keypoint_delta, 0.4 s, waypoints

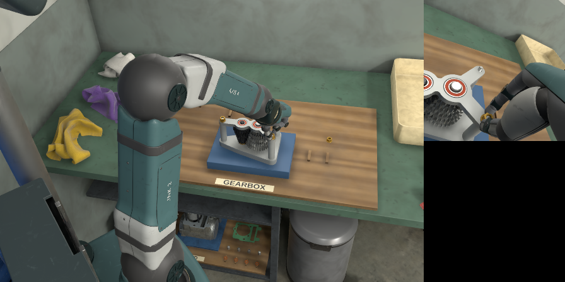R 102 787 888, -9 99 14, 72 -3 69, 0, tips 14 35 124, 17 56 126, 6 43 70. Base. Camera 930, -5 67 74, 100 7 0

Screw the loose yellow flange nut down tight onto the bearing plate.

R508509478483488545488488538t506531485i506468482m500500495 B500500500
